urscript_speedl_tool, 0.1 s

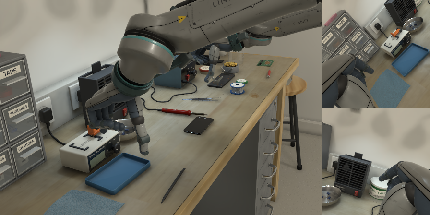R 74 365 1117, -58 79 -19, -74 -42 52, 65, tips 15 -10 122, 16 103 119, 7 36 87, -9 31 78, -19 33 71. L -91 332 628, 0 100 0, 72 0 -69, 65, tips 15 10 122, 16 -103 119, 6 -36 87, -9 -32 78, -19 -32 71. Camera 538, -2 40 92, 100 6 0

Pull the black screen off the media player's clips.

speedl(in_tool([-0.092, -0.154, 0.105, 0.72, 0.27, 0.19]), a=5) # right
rq_move(76) # right
set_thumb([0.000, 0.000, 0.000]) # right
set_index([0.000, 0.000, 0.000]) # right
set_middle([0.000, 0.000, 0.000]) # right
set_ring([0.000, 0.000, 0.000]) # right
set_little([0.000, 0.000, 0.000]) # right
speedl(in_tool([0.000, 0.000, 0.000, 0.00, 0.00, 0.00]), a=5) # left
rq_move(78) # left
set_thumb([0.000, 0.000, 0.000]) # left
set_index([0.000, 0.000, 0.000]) # left
set_middle([0.000, 0.000, 0.000]) # left
set_ring([0.000, 0.000, 0.000]) # left
set_little([0.000, 0.000, 0.000]) # left
